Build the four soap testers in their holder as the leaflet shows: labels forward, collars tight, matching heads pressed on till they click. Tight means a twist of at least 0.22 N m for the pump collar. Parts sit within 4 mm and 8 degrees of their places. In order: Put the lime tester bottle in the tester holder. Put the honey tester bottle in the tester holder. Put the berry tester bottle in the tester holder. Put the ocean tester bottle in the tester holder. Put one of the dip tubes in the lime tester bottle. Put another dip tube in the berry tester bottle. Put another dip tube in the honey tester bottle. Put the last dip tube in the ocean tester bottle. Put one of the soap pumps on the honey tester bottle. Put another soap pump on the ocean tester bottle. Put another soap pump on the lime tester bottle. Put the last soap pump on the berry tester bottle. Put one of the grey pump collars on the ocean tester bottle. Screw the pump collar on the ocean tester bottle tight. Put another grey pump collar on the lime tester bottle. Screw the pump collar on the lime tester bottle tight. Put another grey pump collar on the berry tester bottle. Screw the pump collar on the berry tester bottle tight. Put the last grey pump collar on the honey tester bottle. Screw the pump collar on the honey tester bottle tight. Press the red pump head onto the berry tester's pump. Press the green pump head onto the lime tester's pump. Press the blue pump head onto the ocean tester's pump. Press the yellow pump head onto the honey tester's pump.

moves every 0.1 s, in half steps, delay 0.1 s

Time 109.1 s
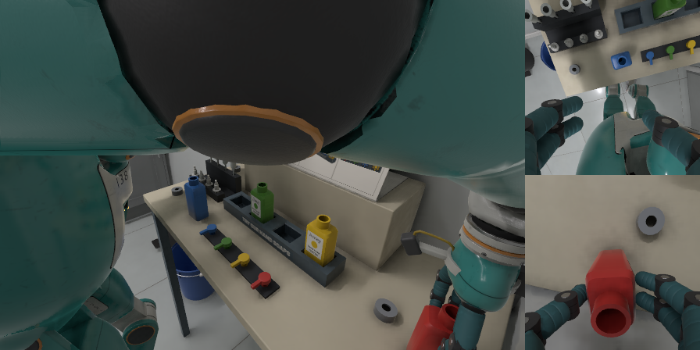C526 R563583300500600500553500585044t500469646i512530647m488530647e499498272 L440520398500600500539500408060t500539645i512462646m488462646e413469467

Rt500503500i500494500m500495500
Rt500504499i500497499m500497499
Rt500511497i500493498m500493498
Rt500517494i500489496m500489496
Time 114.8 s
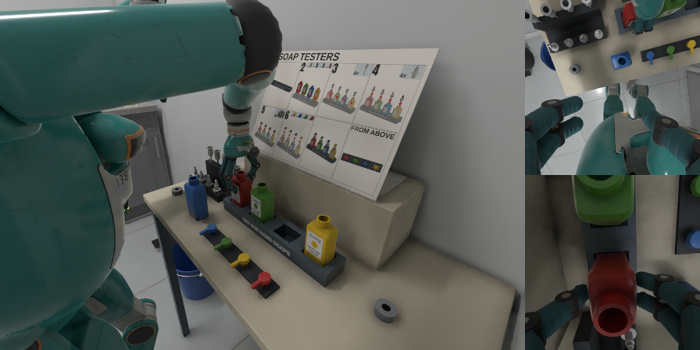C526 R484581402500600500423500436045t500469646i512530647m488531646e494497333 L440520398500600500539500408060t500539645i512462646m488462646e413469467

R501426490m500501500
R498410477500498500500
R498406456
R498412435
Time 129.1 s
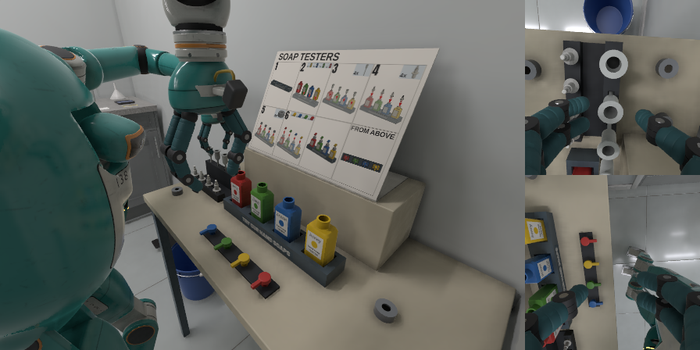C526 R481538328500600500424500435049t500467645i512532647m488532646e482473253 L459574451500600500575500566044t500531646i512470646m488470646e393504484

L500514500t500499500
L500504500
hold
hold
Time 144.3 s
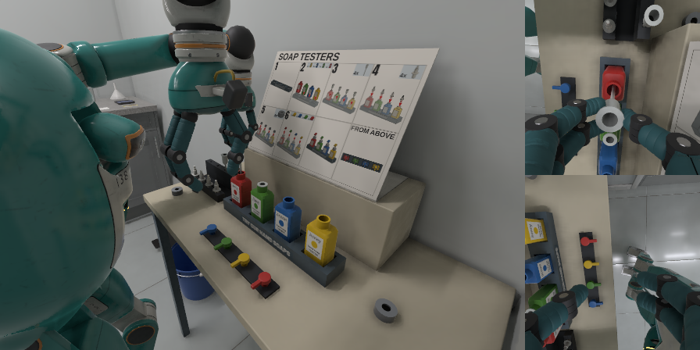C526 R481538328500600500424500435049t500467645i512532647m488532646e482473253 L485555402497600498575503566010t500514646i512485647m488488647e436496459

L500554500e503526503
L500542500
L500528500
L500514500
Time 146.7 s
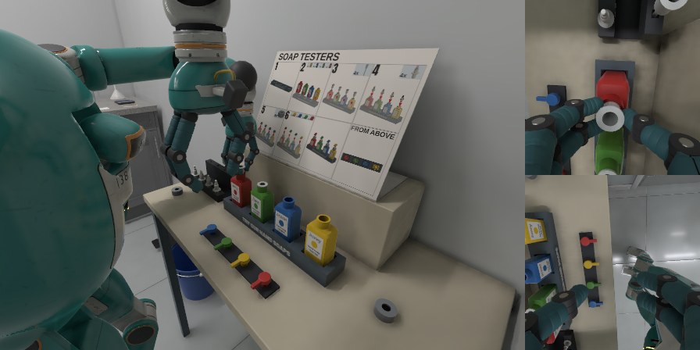C526 R481537328500600500424500435049t500467645i512532647m488532646e482473253 L485571402495600498576505565016t500517646i512482647m488486647e438504459

L500510500500496500500
L500512500
L500512500
hold
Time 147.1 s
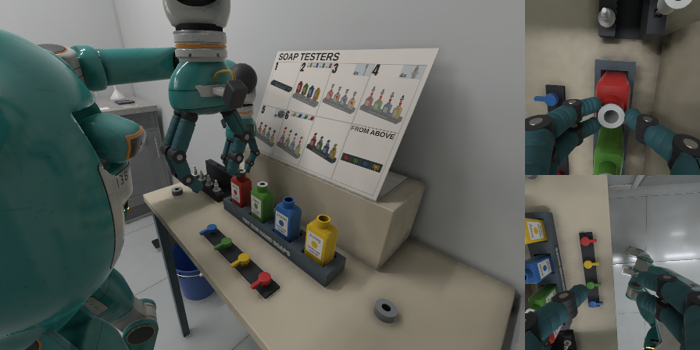C526 R481538328500600500424500435049t500467645i512532647m488532646e482473253 L485572402495600498575505566022t500520646i512481647m488481647e438505459

hold
Lt500499499
hold
Li500501499
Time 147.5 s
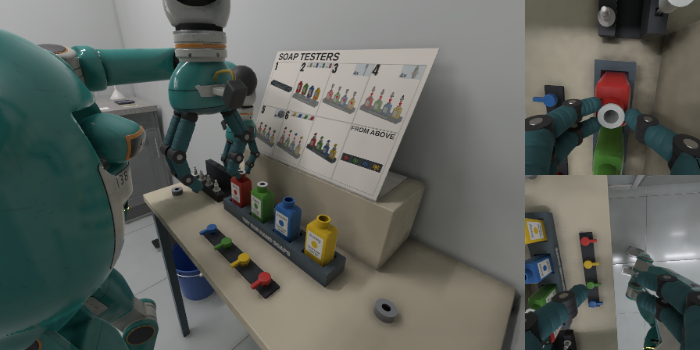C526 R481537328500600500424500435049t500467645i512532647m488532646e482473253 L484573402495600498575505566022t500520646i512481647m488481647e438505459

R497500503 Lt500503499i500497499m500497499
R490498521 Lt500510499i500491499m500492499
R482496542500502500500 L500500500500502500500i500490500m500492500
R471494570 Lt500506500i500494500
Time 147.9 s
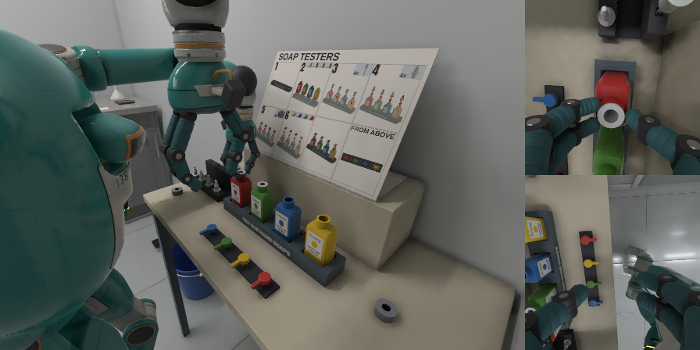C526 R480537329500600500424500435049t500467645i512532647m488532646e483472255 L485573402495600498575505566027t500523645i512478646m488479646e438505459

R465494586 L500498500
R468502573 L500480500502500494500t500500501
R478508550 L499458502504498490500
R490506523 L495434509
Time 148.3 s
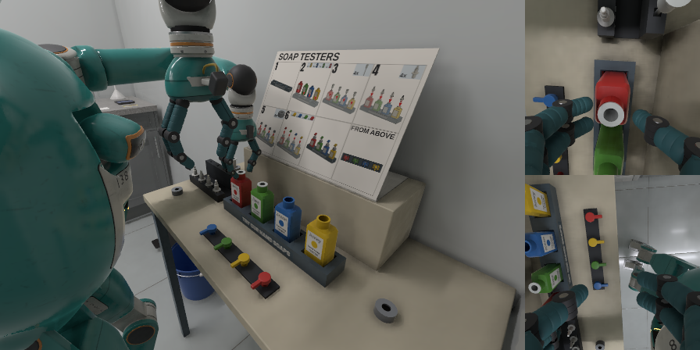C526 R474537345500600499423500436049t500467645i512532647m488532646e490469273 L485571403497600499576503565039t500529645i512472646m488473647e438504459

L489424522
L480444541
L474472557
R499500502 L478498553500500500500
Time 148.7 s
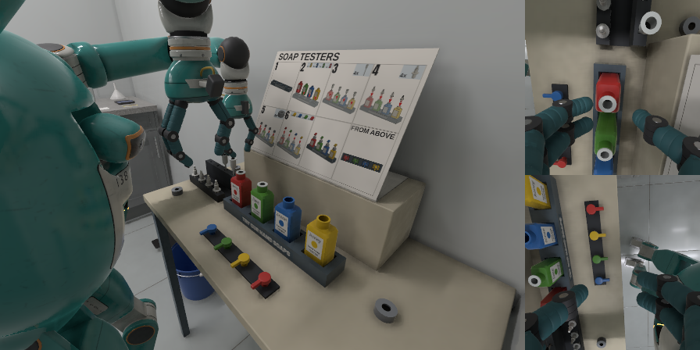C526 R473538348500600500423500436049t500467645i512532647m488532646e491468277 L482557407500600500575500566039t500529646i512472646m488473647e432497463

L484510539
L491510519
hold
hold
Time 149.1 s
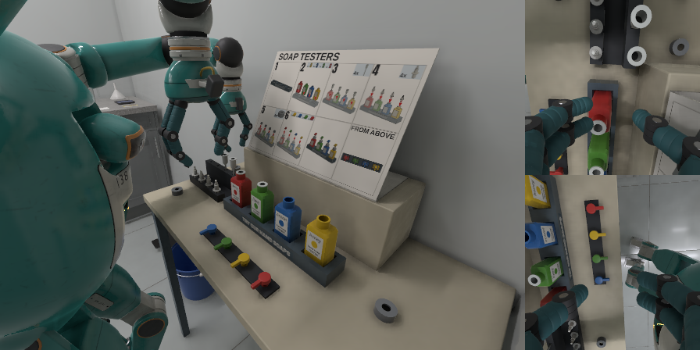C526 R472538348500600500423500436049t500467645i512532647m488532646e491468277 L479558416500600500575500566039t500529646i512472646m488473647e426497469

hold
hold
B501496500
B504488500
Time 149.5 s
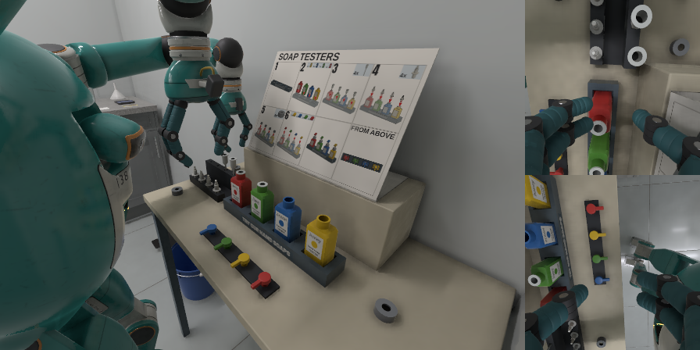C526 R472537348500600500423500436049t500467645i512532647m488532646e491468277 L479558416500600500575500566039t500529646i512472646m488473647e426497469

B506480499
R505502494 B508474499
B510470498
B510470498
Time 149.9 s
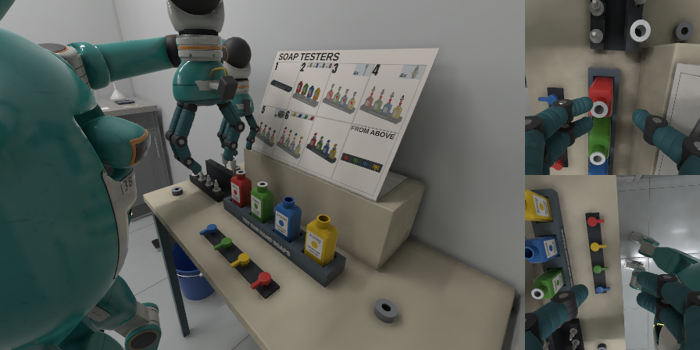C526 R479538341500600500423500436049t500467645i512532647m488532646e496468270 L485558408500600500575500566039t500529646i512472646m488473647e431497462

B509472499
B507476499
B506481499
B504489500
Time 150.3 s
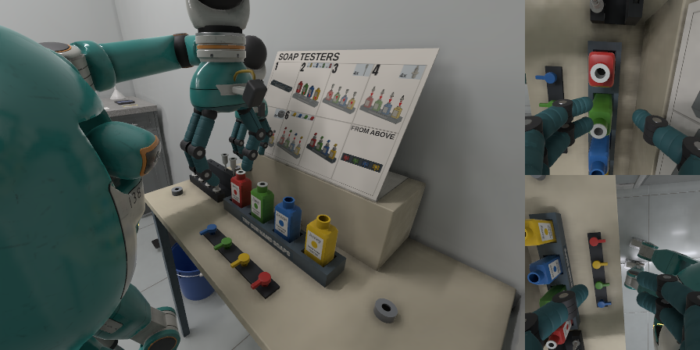C526 R487538330500600500423500436049t500467645i512532647m488532646e504468260 L494558398500600500576500565039t500529646i512472646m488473647e440497452

hold
hold
hold
hold
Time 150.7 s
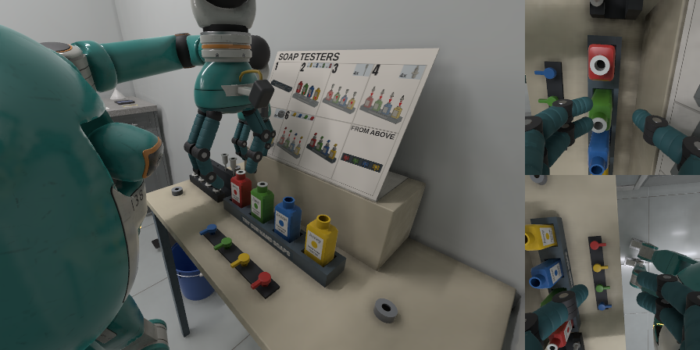C526 R488538330500600500423500436049t500467645i512532647m488532646e506468258 L495558397500600500576500565039t500529646i512472646m488473647e442497450

hold
hold
hold
hold
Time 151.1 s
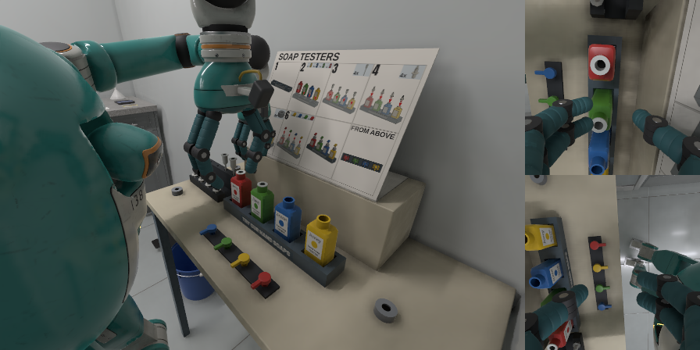C526 R488538329500600500423500436049t500467645i512532647m488532646e506468258 L495558397500600500576500565039t500529646i512472646m488473647e442497450

hold
hold
L484500515500496500500
L464498532500492500500
L444496552500488500500
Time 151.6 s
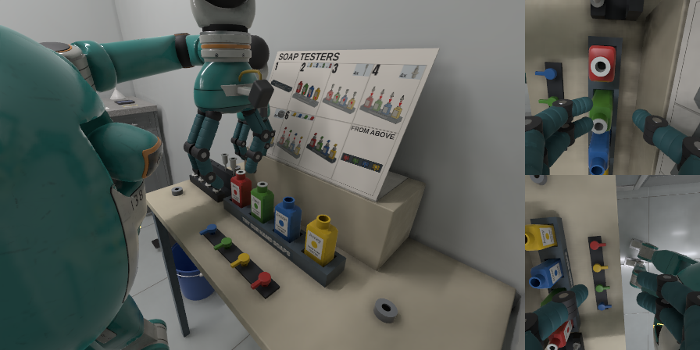C526 R488538329500600500423500436049t500467645i512532647m488532646e506468258 L493558398500600500575500566039t500529646i512472646m488473647e441497451

L430496569500484500500
L425496583500482500500
L433496590502482501500
L459498587500480503500
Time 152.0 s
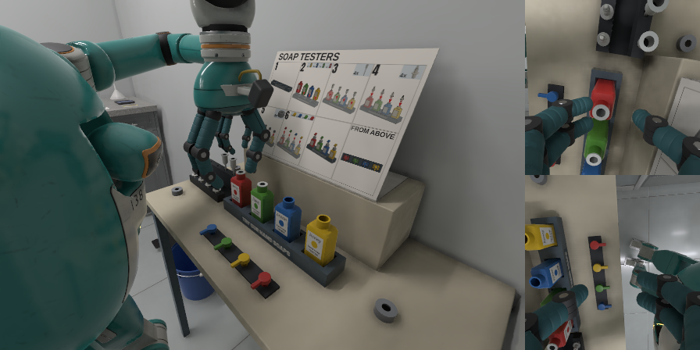C526 R488538330500600500423500436049t500467645i512532647m488532646e506468258 L479557413501600500567500574039t500529646i512472646m488473647e422495461

L489506580499478502500
L504536562500480500500
L508564539502482501500e496518505
L507566519502486501500
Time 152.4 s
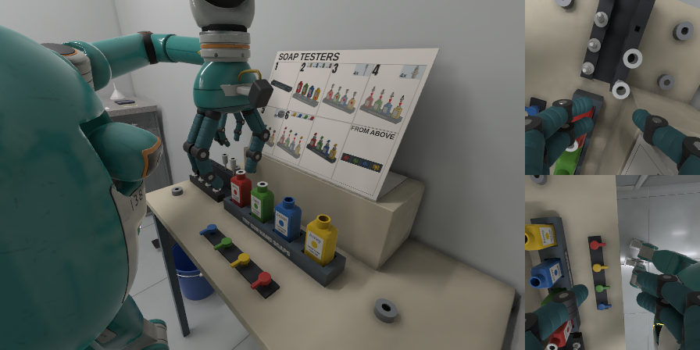C526 R488538329500600500423500436049t500467645i512532647m488532646e506468258 L474560430500600499555500584039t500529646i512472646m488473647e409495465

L503548505501492498500
L499526502501496498500
L500508500
hold
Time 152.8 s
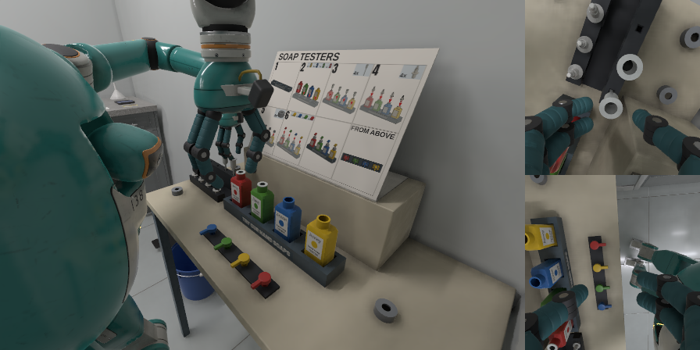C526 R488538330500600500423500436049t500467645i512532647m488532646e506468258 L475571432500600500548500588039t500529646i512472646m488473647e410499465

hold
L500512500
L498522499
L498526499
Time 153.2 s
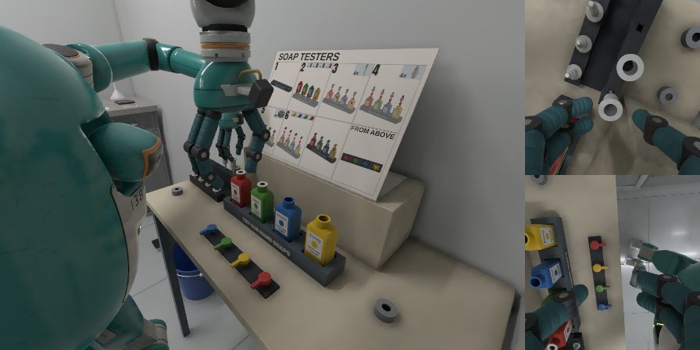C526 R488538329500600500423500436049t500467645i512532647m488532646e506468258 L475573432500600500548500588039t500529646i512472646m488473647e410499465

L500524500
L500516500
hold
hold
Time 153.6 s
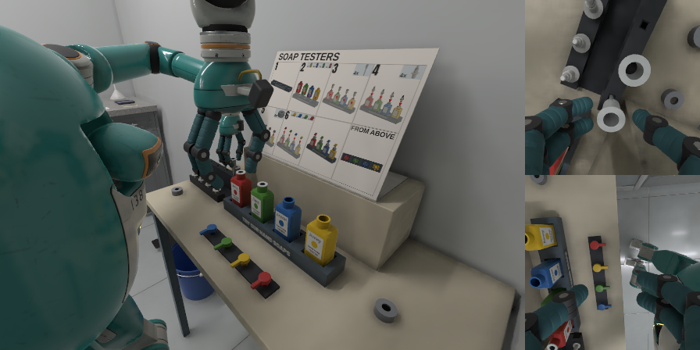C526 R488538330500600500423500436049t500467645i512532647m488532646e506468258 L475577432500600500548500588039t500529646i512472646m488473647e411502466

hold
Lt500495500i500504501m500505500
hold
Lt500495500i500504500m500505500
Lt500495500i500506500m500505500
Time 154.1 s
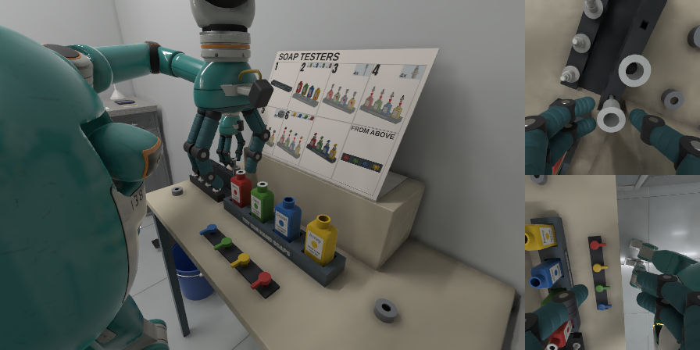C526 R488538330500600500423500436049t500467645i512532647m488532646e506468258 L475577432500600500548500588032t500525646i512475647m488477647e411502466

Lt500495500i500506500m500505500
Lt500495500m500505500
Lt500495500i500506500m500505500
Lt500495500i500506500m500505500
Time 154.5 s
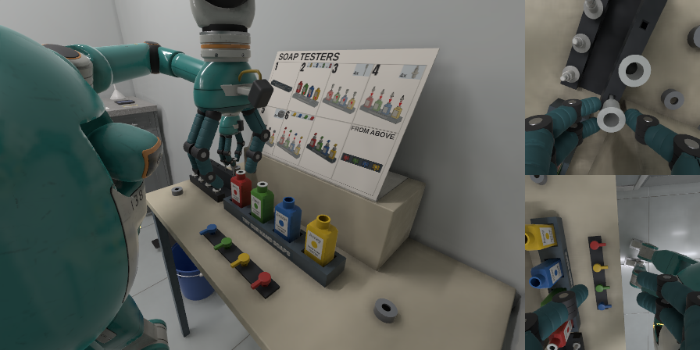C526 R488538330500600500423500436049t500467645i512532647m488532646e506468258 L475577432500600500548500588021t500519646i512481647m488482647e411502466

Lt500495500i500506500m500505500
Lt500495500i500506500m500505500
Lt500495500i500506500m500505500
Lt500498499i500502499m500501499
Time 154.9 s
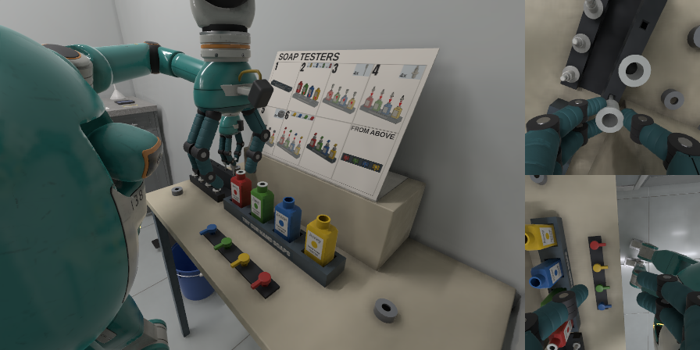C526 R488538330500600500423500436049t500467645i512532647m488532646e506468258 L475577432500600500548500588012t500515646i512486647m488486647e411502466

Lt500495498i500504498m500503499
Lt500495497m500503498
L500488500t500494498i500505498m500505499
L500464500
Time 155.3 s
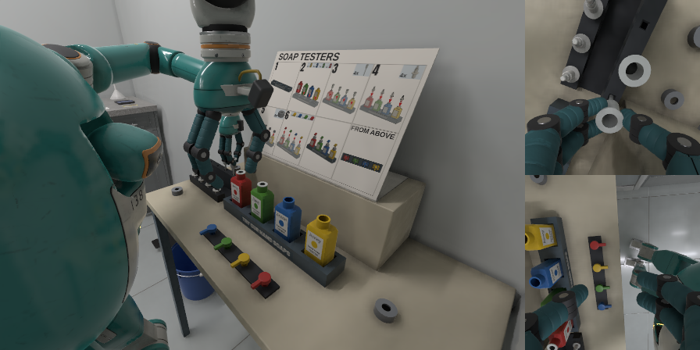C526 R488538330500600500423500436049t500467645i512532647m488532646e506468258 L475577432500600500548500588010t500514645i512487647m488487647e411502466

L500438500m500504499
L500416500
L509410487499500502500
L526416464
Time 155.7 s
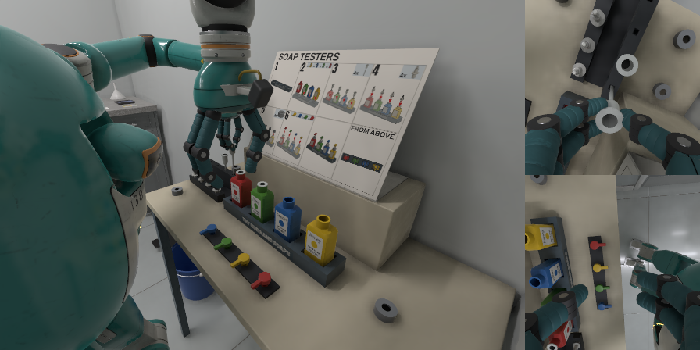C526 R488537330500600500423500436049t500467645i512532647m488532646e506468258 L475562432500600500548500588010t500514646i512487647m488488647e409497465

L542434439e564474479
L557450417
L564462405
L568470400
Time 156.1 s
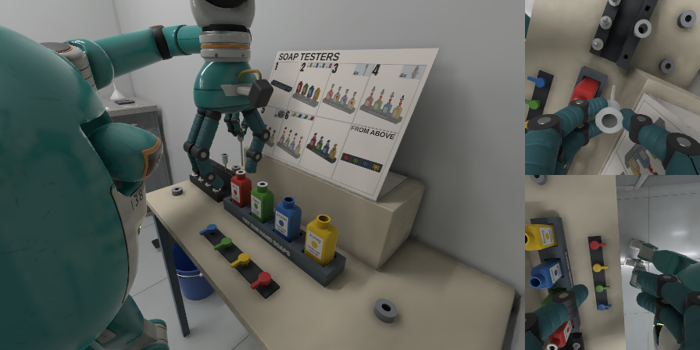C526 R488538330500600500423500436049t500467645i512532647m488532646e506468258 L485548417500600500548500588010t500514646i512487647m488488647e421491461

L568474400
L567474399
L567474399
L568474400
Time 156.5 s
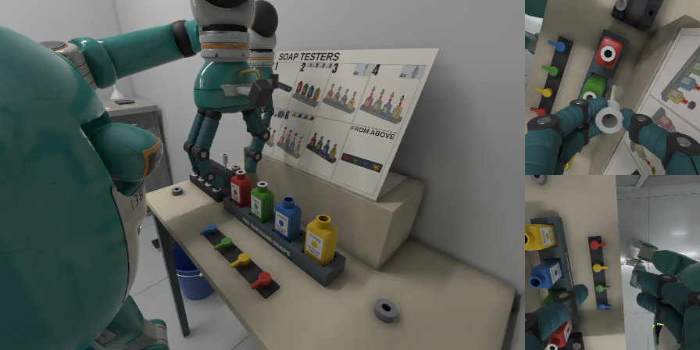C526 R488538330500600500423500436049t500467645i512532647m488532646e506468258 L500542395499600500548500588010t500514646i512487647m488488647e444490447

L567476402
L565476400
L567476399
L568478400
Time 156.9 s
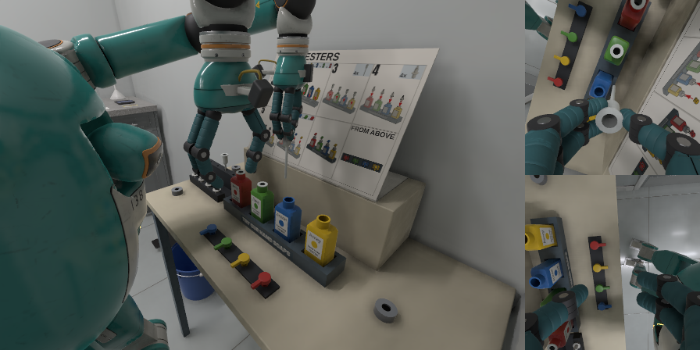C526 R488538330500600500423500436049t500467645i512532647m488532646e506468258 L515536373499600500548500588010t500514646i512487647m488487647e460487427

L566492403
L560514409
L546534432
L526546464
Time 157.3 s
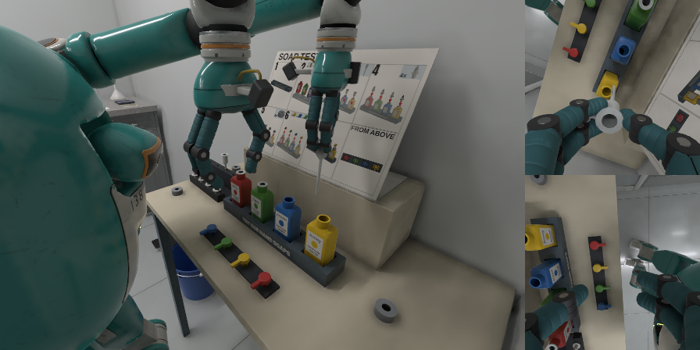C526 R488538329500600500423500436049t500467645i512532647m488532646e506468258 L529537352499600500548500588010t500514646i512487647m488487647e470487400

L512538489
hold
hold
L500500500
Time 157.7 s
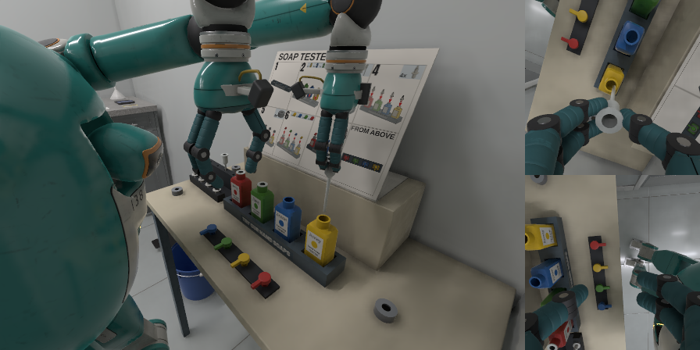C526 R488538330500600500423500436049t500467645i512532647m488532646e506468258 L531543349500600500548500588010t500514646i512487647m488487647e472491394

hold
L500502500497500500500
L500506500493500502500
L502512501492500503500
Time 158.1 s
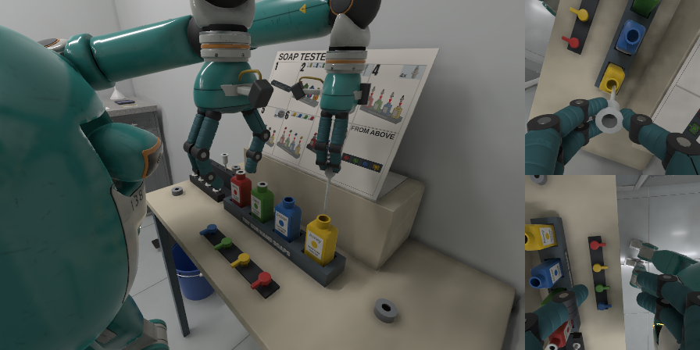C526 R488538329500600500423500436049t500467645i512532647m488532646e506468258 L531543349500600498548501588010t500514646i512487647m488487647e472491395

L502516501
L500522500
L498532499
L500544500
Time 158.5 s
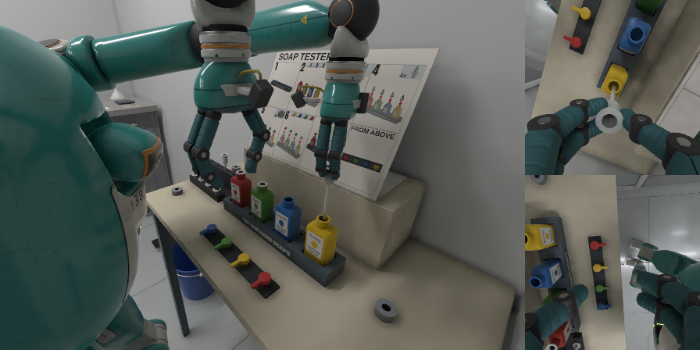C526 R488538329500600500423500436049t500467645i512532647m488532646e506468258 L531547349498600496548505588010t500514646i512487647m488487647e472494396

L500556500
L500560500
L500558500
L500546500
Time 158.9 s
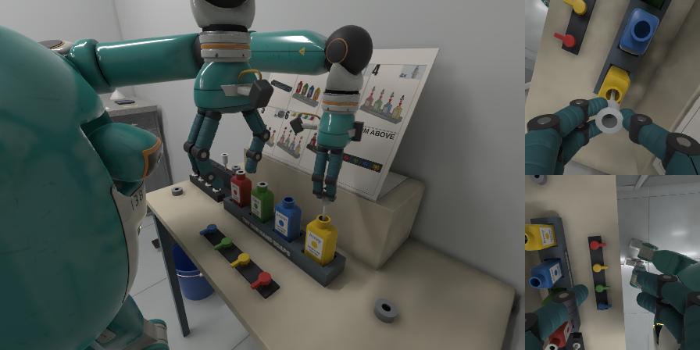C526 R488538330500600500423500436049t500467645i512532647m488532646e506468258 L531560349498600496548505588010t500514646i512487647m488487647e473500397

L500534500
L500520500
hold
L500502500
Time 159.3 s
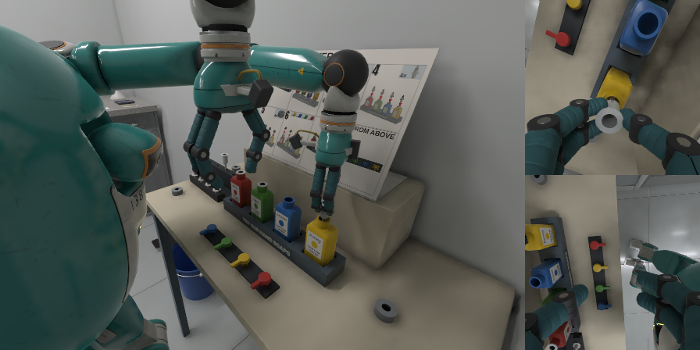C526 R488538330500600500423500436049t500467645i512532647m488532646e506468258 L531566349498600496548505588010t500514646i512487647m488487647e473504398

hold
hold
L500504500
L500508500
L500516500
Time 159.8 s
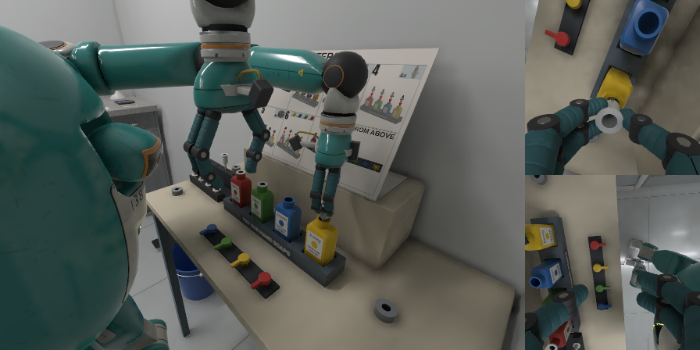C526 R488538330500600500423500436049t500467645i512532647m488532646e506468258 L531567349498600496548505588010t500514646i512487647m488487647e473504398

L500518500
L500514500
L500510500
Li500504499m500505498
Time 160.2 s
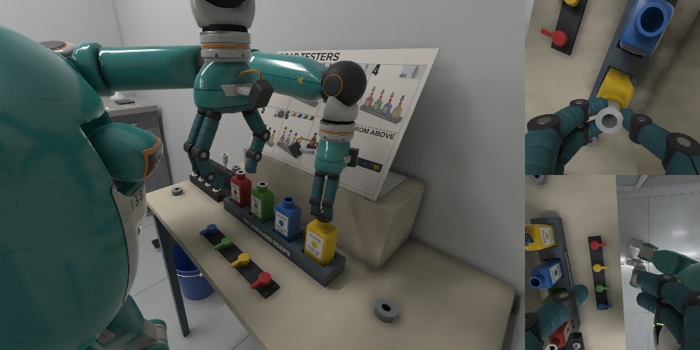C526 R488538330500600500423500436049t500467645i512532647m488532646e506468258 L531570349498600496548505588010t500514646i512487647m488487647e473506398

hold
hold
Lt500498499i500502499m500502499
L500500500500502500500t500499500i500500499m500499500
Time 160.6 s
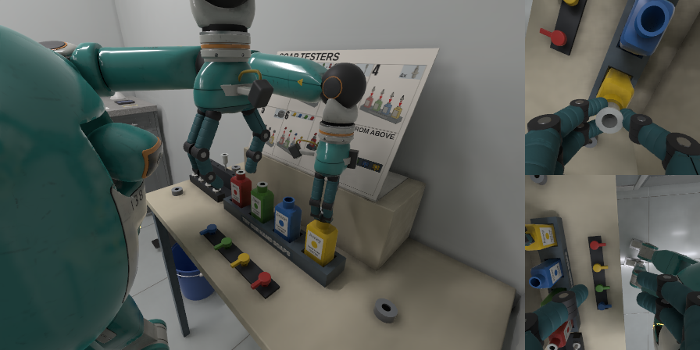C526 R488538330500600500423500436049t500467645i512532647m488532646e506468258 L531570349498600496548505588009t500514646i512487647m488488647e474506398

Lt500502500i500498500m500498500
L500500500500502500500t500503500i500497500m500497500
Lt500504500i500496500m500496500
Lt500505500i500495500m500495500
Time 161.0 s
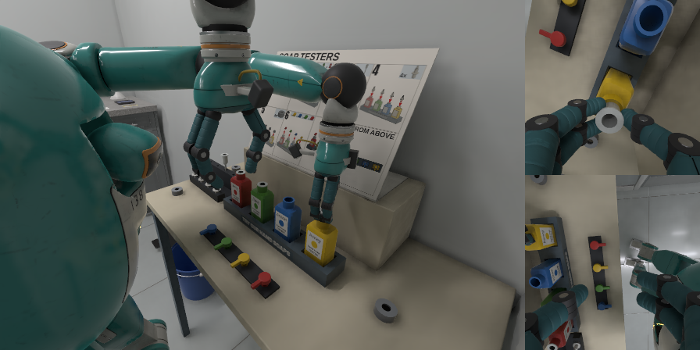C526 R488538330500600500423500436049t500467645i512532647m488532646e506468258 L531570349498600496549505587014t500516646i512485647m488485647e473506398

L500504500t500503500i500497500
L500510500500498500500m500498500
L500512500500496500500
L500512500
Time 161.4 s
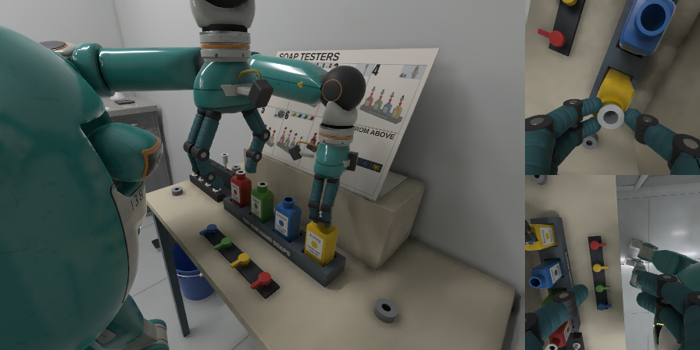C526 R488538330500600500423500436049t500467645i512532647m488532646e506468258 L531572349498600496549505587022t500520646i512481647m488481647e474507398

hold
hold
hold
hold
